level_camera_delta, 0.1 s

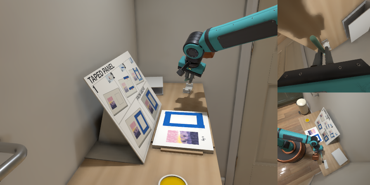R 227 301 935, 4 81 59, -84 -30 46, 10. Camera 409, -2 36 93, 100 6 0

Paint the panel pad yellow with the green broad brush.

R477491418487504518490
